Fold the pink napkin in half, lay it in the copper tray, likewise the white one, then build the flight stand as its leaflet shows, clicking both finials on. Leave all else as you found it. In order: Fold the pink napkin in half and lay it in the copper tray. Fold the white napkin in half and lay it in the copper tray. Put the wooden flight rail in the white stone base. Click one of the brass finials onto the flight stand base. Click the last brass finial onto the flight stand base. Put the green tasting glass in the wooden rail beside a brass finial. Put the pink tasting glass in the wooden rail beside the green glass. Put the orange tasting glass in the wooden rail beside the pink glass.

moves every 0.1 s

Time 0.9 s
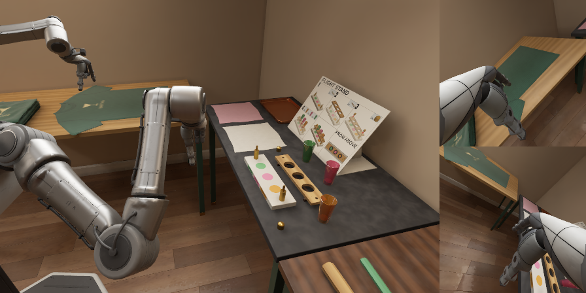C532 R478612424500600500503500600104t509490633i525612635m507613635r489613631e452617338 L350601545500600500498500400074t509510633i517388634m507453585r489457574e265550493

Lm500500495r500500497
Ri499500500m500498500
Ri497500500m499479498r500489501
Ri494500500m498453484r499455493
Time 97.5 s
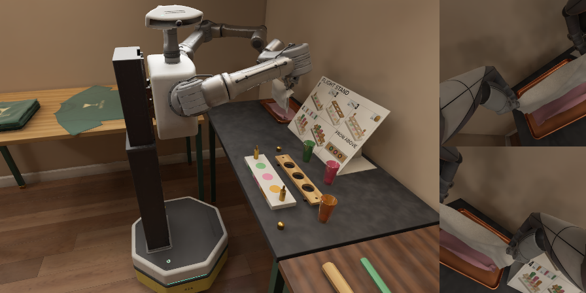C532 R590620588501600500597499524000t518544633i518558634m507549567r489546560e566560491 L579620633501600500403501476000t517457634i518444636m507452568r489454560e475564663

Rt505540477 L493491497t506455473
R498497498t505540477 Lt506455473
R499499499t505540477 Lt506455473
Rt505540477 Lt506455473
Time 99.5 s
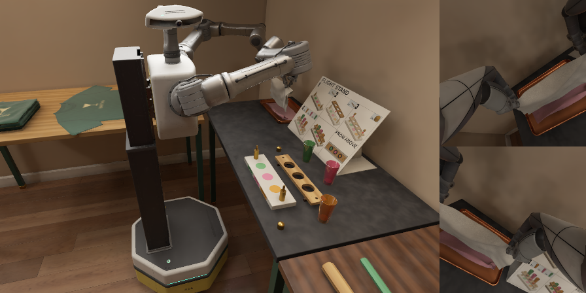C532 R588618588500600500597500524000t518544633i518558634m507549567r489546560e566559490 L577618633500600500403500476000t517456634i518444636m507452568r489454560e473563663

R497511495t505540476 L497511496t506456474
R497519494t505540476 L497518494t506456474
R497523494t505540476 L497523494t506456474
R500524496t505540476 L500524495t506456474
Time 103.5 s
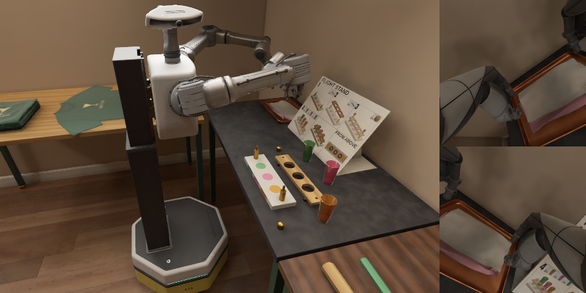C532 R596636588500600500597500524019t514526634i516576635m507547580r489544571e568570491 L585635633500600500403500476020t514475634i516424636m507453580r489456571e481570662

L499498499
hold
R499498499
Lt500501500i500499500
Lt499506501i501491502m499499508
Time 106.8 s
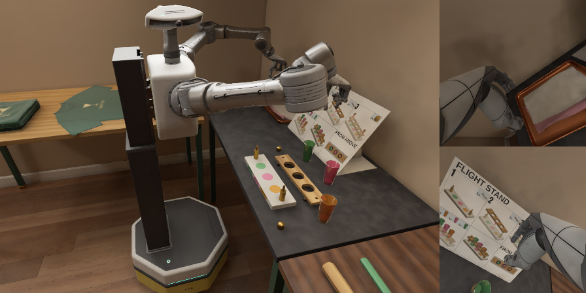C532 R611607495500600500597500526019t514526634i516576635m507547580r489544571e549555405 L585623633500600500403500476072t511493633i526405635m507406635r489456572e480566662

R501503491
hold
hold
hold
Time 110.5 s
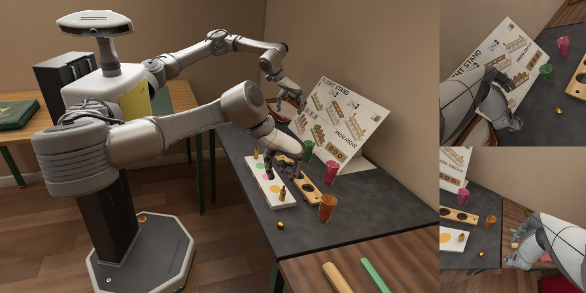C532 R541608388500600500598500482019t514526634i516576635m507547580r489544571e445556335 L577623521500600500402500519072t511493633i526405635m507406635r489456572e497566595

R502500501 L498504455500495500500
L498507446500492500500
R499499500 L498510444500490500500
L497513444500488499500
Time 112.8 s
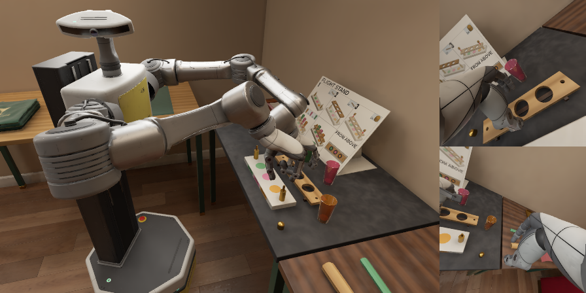C532 R541608388500600500598500482019t514526634i516576635m507547580r489544571e446556335 L576648451500600500403500474072t511493633i526405635m507406635r489456572e523578526

hold
hold
R499499501
hold
L499501502
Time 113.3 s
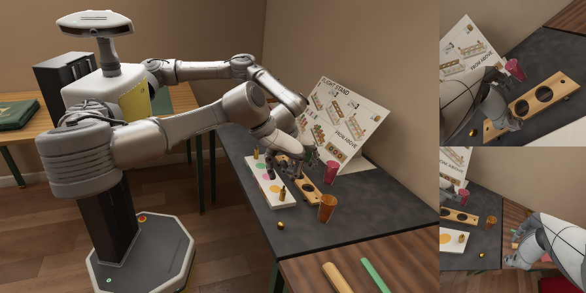C532 R541608388500600500598500482019t514526634i516576635m507547580r489544571e446556335 L576648451500600500403500474072t511493633i526405635m507406635r489456572e523578526

L499506502
L499512503
L499519503
L499522502t501495500i500503500m500503500
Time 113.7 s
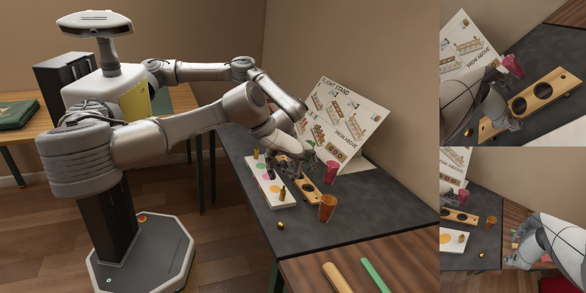C532 R541608388500600500598500482019t514526634i516576635m507547580r489544571e446556335 L576655452500600501403500474072t511493633i526405635m507406635r489456572e523581526

L499521501t501492500i500507500m500507500
L499516501t501494500i500505500m500505500
L499509502t501495500i500505500m500505500
L499504502t500501500i500505500m500505500
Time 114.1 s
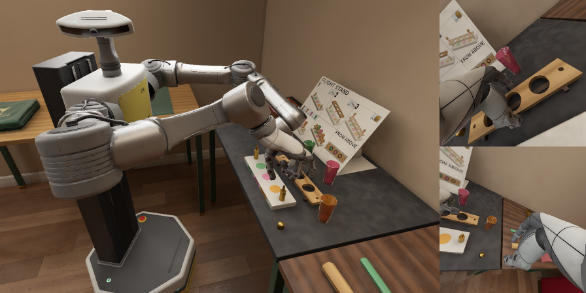C532 R541608388500600500598500482019t514526634i516576635m507547580r489544571e446556335 L576661452500600500403500474059t513487633i525412635m507412635r489456572e523585525

Li500505500
Lt500499500i500501500m500500501
Lt501486500i500503500m500503500r500500498
Lt502473497i499508499m500508498r500500497
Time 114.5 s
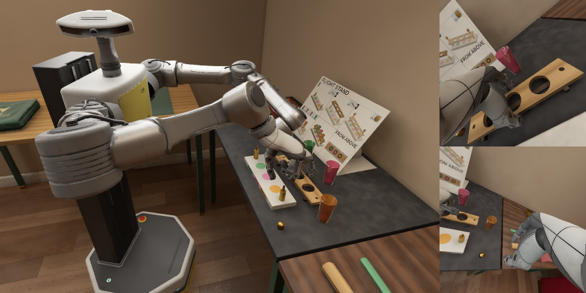C532 R541608388500600500598500482019t514526634i516576635m507547580r489544571e446556335 L576661452500600500403500474056t513486634i526414636m507413636r489456571e523585525

Lt503466493i499514498m499515496r500500497
Lt502469493i499515498r500500497
Lt503468492i499518497m499518495r500500497
L499498501t502468493r500500497
L499495501t502468492r500500497
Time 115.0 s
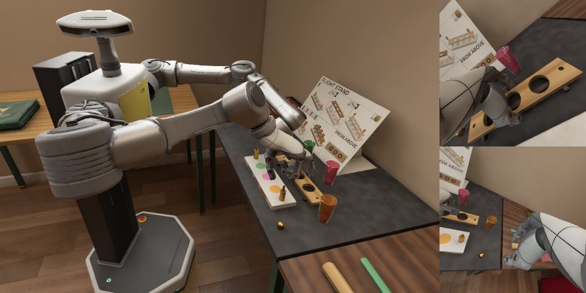C532 R541608388500600500598500482019t514526634i516576635m507547580r489544571e446556335 L576661452500600500403500474054t513484634i526414635m507414635r489456567e523585525

L499491501t502468492r500499497
L499485501t502467492r500499497
L499482501t502468493r500499497
L499483501t502468493r500499497
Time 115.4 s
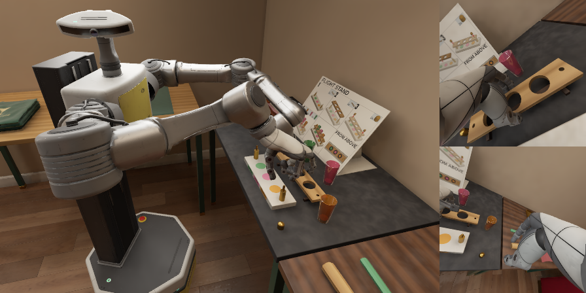C532 R541608388500600500598500482019t514526634i516576635m507547580r489544571e446556335 L576656452500600500403500474054t513484634i526414635m507414635r489455563e523582526

L499488501t502467493
L499494501t502467493r500499499
Lt502467493m500517496r500499499
Lt502467492
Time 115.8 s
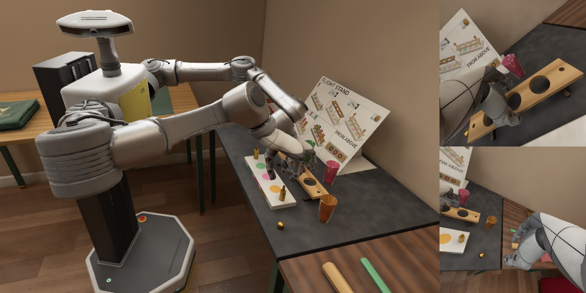C532 R541608388500600500598500482019t514526634i516576635m507547580r489544571e446556335 L576653452500600500403500474054t513484634i526414635m507414635r489454560e523581526

Lt502467492
L497496501t502467492
L492492501t502467492
L485485501t502467492
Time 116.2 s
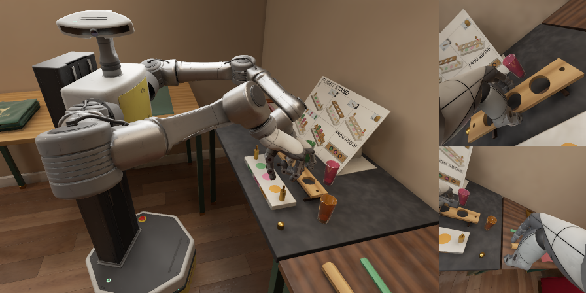C532 R541608388500600500598500482019t514526634i516576635m507547580r489544571e446556335 L575652452500600500403500474054t513484634i526414635m508414635r489454560e523580526

L475478500t502467493
L467473500499500501500t503467493
L460474500499501501500t503467492
L457479500t503467492
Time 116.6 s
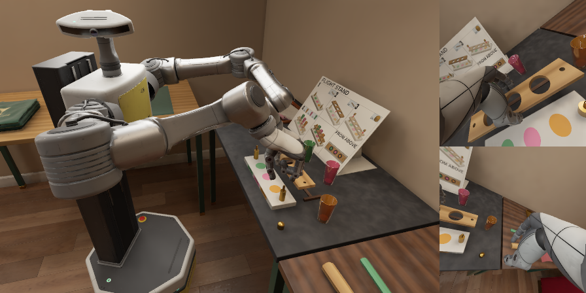C532 R541608388500600500598500482019t514526634i516576635m507547580r489544571e446556335 L560642452500600499403500475054t513484634i526414635m508414635r489454560e522573530

L457488500t503467492
L463495499500500501500t503467492
L472501500t503467492
L483503501t503467492
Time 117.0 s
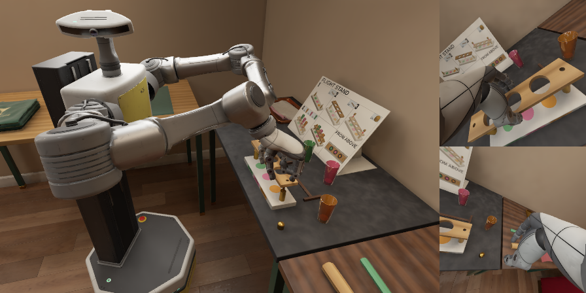C532 R541608388500600500598500482019t514526634i516576635m507547580r489544571e446556335 L547641451500600499403500475054t513484634i526414635m508414635r489454560e522570530

L492502501t503467492
Lt503467492
Lt503467492
L499499501t503467492
Lt503467492
Lt503467492i498517497
Lt503467492
L499500501t503467492
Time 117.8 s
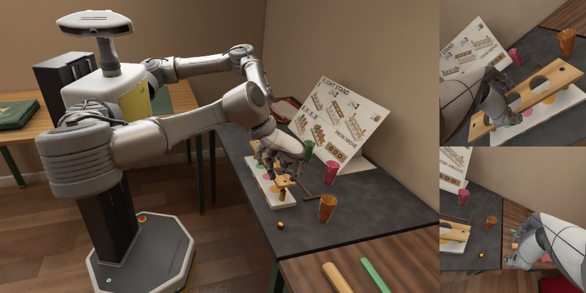C532 R541608388500600500598500482019t514526634i516576635m507547580r489544571e446556335 L546641451499600499403499475054t513484634i526414635m508414635r489454560e522570530

L498501501t503467492
L498502502501500500500t503467492
L499503502t503467492
L499505501t503467492
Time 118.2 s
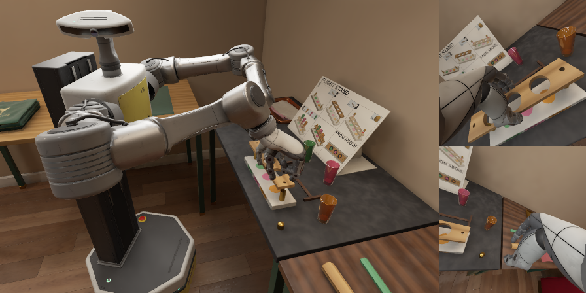C532 R541608388500600500598500482019t514526634i516576635m507547580r489544571e446556335 L546642451499600500403499475054t513484634i526414635m508414635r489454560e522570530

L499505501t503467492
Lt503467492
L499500501t503467492
Lt503467492
Lt503467492
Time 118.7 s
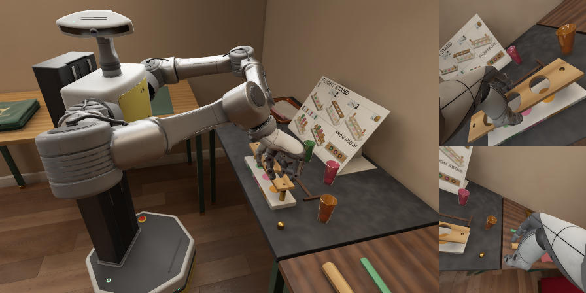C532 R541608388500600500598500482019t514526634i516576635m507547580r489544571e446556335 L546644451499600500403499475054t513484634i526414635m508414635r489454560e522571529

Lt503467492
Lt503467492m499516496
L499500501t503467492
L499503501t504467492
L499506501t504467492
L499508501t504467492
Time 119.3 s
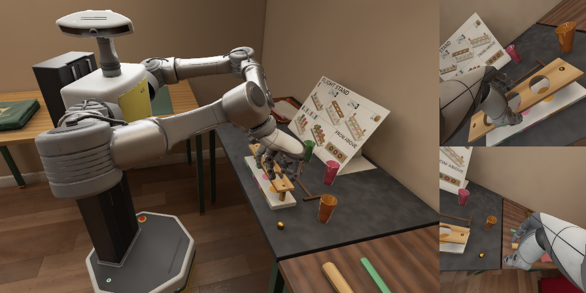C532 R541608388500600500598500482019t514526634i516576635m507547580r489544571e446556335 L546646451499600500403499475054t513484634i526414635m507414635r489454560e522572529

L499507502t504467492
L500505502t504467492
L500503501t504467492
L499501501t504467492
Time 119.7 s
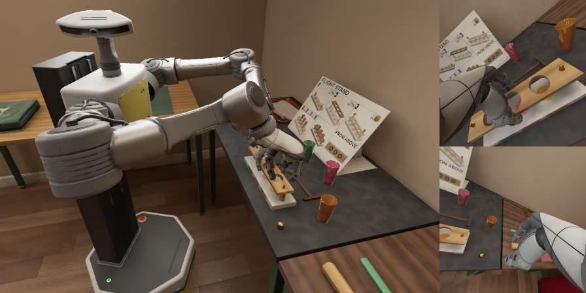C532 R541608388500600500598500482019t514526634i516576635m507547580r489544571e446556335 L546648451499600500403499475054t513484634i526414635m507414635r489454560e522574529

Lt504467492
Lt504467492
Lt504467492
Lt503472494i498514498m499513497
Lt503476496i498512499m499511498
Lt501487498i499507499m500506499
L499499501t500499500i500501500m500501500
L499497501t500501500i501500500m501500500
L499491501
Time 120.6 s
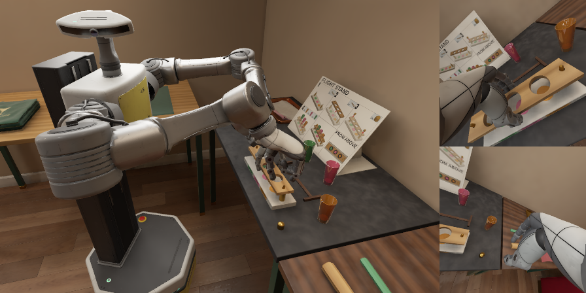C532 R541608388500600500598500482019t514526634i516576635m507547580r489544571e446556335 L546648451499600500403499475058t512487634i526413635m508413636r489454560e522574529

L499483501t500499500i500499500m500499500
L499476501t500500499i500499500
L499475501t499503500i500495500m499495500
L499479501t499508500i500492500m500492500r500502505
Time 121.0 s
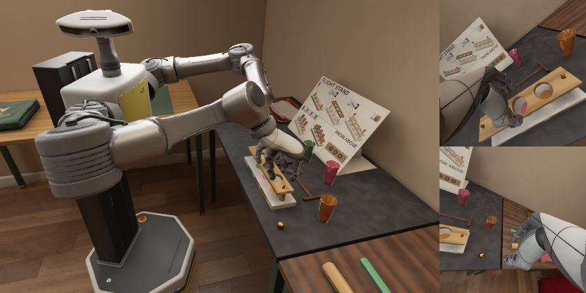C532 R541608388500600500598500482019t514526634i516576635m507547580r489544571e446556335 L546639451500600500403499475062t512488634i526410635m507410636r489454560e522569530

L499486501m500493500
L499493501t499504500i499497500m500497500r500501507
Lt500501500r500501506
Lr500501506
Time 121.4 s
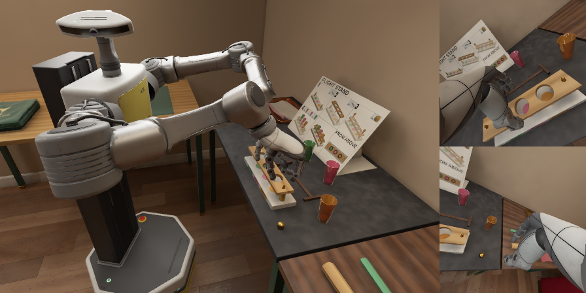C532 R541608388500600500598500482019t514526634i516576635m507547580r489544571e446556335 L546637451499600500403499475073t511493634i526405635m507405636r489456568e521567530

hold
Li500499500m499501500
Lt499503501i498495501m499510498
Lt499509501i495489501m498534482
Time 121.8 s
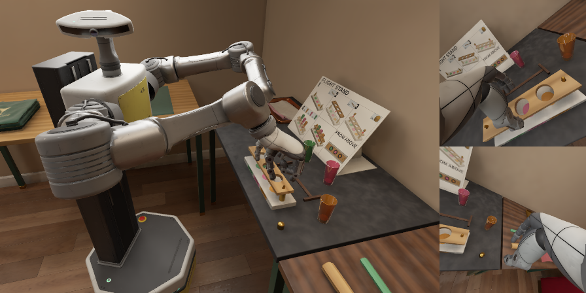C532 R541608388500600500598500482019t514526634i516576635m507547580r489544571e446556335 L546637451499600500403499475073t511495634i525402636m506411634r489457571e521567530

Lt498514499i493486499m499542461
Lt498513498i493489498m501534450
hold
hold
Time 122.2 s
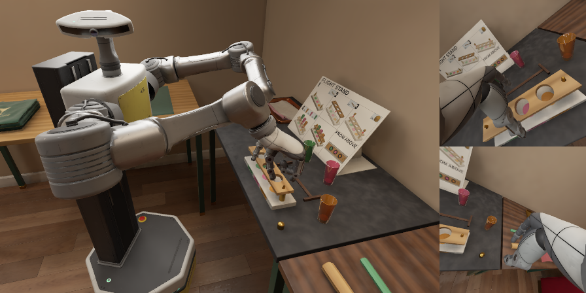C532 R541608388500600500598500482019t514526634i516576635m507547580r489544571e446556335 L546637451499600500403499475073t509509633i517388634m507452583r489457571e521567530

Lm500501495
hold
L501497504t500499500i500501500
L503494510
L507491520500501500500t501494501i500502501
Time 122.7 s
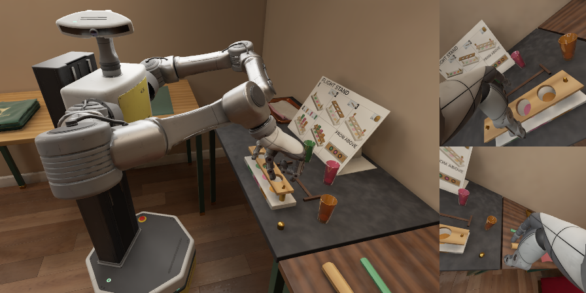C532 R541608388500600500598500482019t514526634i516576635m507547580r489544571e446556335 L547636452499600500403499475072t509509633i517389635m506453581r489457571e521566532

L512490533500502500500t501494501i500505501
L517492544500503500500t501492501i499509501
L519496550499505500500t501491500i499511500
L520500552500506500500t502490500i500510500
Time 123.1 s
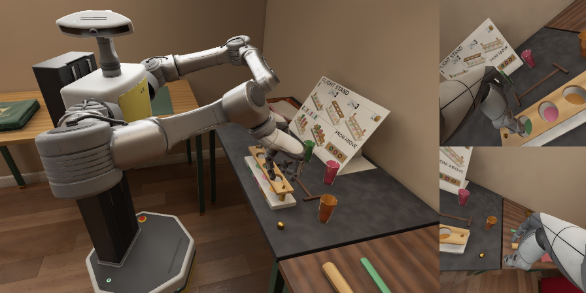C532 R541608388500600500598500482019t514526634i516576635m507547580r489544571e446556335 L553633468499600500402499480059t510500634i516399636m506453581r489457571e519564549

L520504551500506500500t502490500i500510500
L519509550500506500500t501490500i500510500
L519514549500506499500t502489500i500511500
L518519547500505499500t502490500i500511500
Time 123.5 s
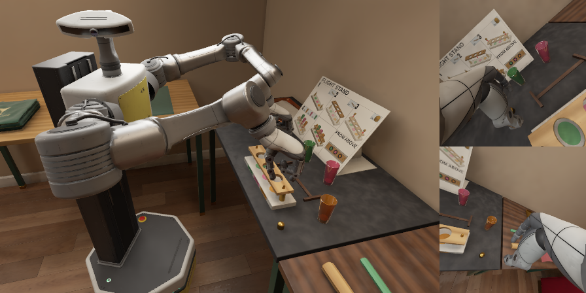C532 R541608388500600500598500482019t514526634i516576635m507547580r489544571e446556335 L561637489500600500401500489040t512488634i516411636m506453581r489457571e514567569

L516525543500504500500t501490500i500505500
L513527535500503500500t500498500i500505500
L509523524t500499500i500503500
L505515514t500499500
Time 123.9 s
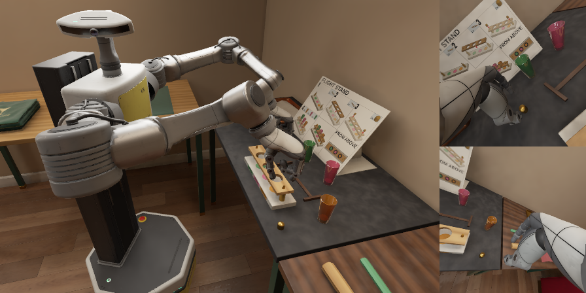C532 R541608389500600500598500482019t514526634i516576635m507547580r489544571e446556335 L567647503500600500400500493029t513481634i516419636m506453580r489457571e509572580

L502507506i500502500
Lt500496499i500506499m500500499
Lt500499500i500501500m500500499
Lt500499500m501500500
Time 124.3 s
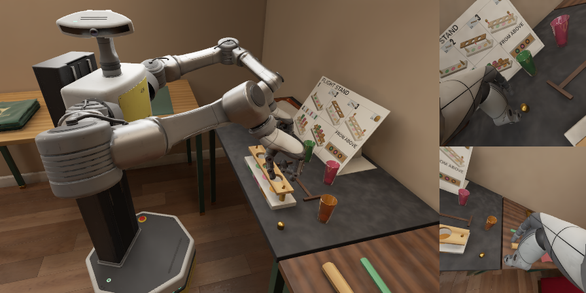C532 R541608388500600500598500482019t514526634i516576635m507547580r489544571e446556335 L568649505500600500400500493024t514478634i516423635m507453580r489457571e509573581

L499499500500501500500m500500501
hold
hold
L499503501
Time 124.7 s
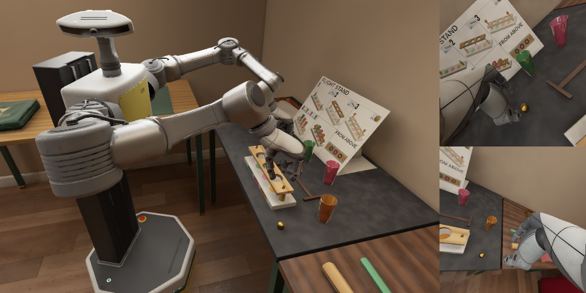C532 R541608389500600500598500482019t514526634i516576635m507547580r489544571e446556335 L568649505500600500400500494026t514478634i516421636m507453580r489457571e509573581

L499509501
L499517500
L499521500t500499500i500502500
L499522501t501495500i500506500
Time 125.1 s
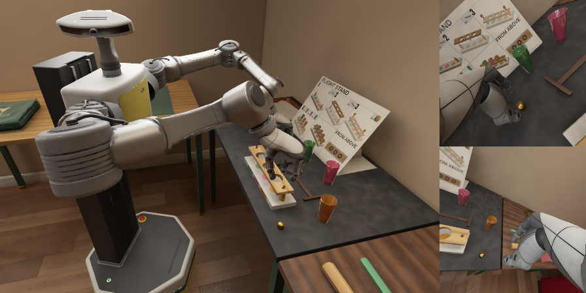C532 R541608388500600500598500482019t514526634i516576635m507547580r489544571e446556335 L568655505500600500400500494025t514478634i516421636m507453580r489457571e510576580

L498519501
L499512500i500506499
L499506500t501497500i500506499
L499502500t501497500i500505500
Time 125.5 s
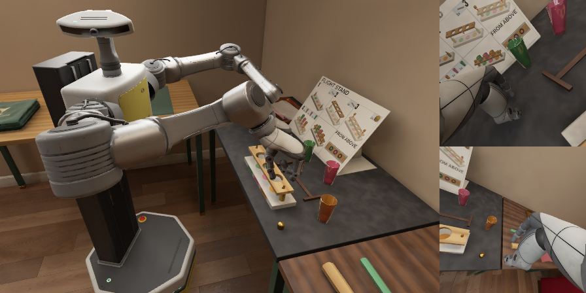C532 R541608389500600500598500482019t514526634i516576635m507547580r489544571e446556335 L568662505500600500400500494017t515473634i517428635m507453580r489457571e511580579

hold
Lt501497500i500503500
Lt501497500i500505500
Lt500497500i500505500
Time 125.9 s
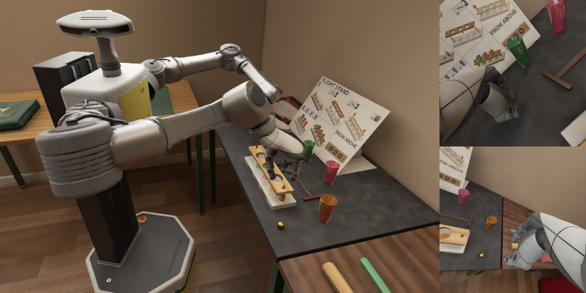C532 R541608388500600500598500482019t514526634i516576635m507547580r489544571e446556335 L568662505500600500400500494011t515470634i517432635m507453580r489457571e511580579

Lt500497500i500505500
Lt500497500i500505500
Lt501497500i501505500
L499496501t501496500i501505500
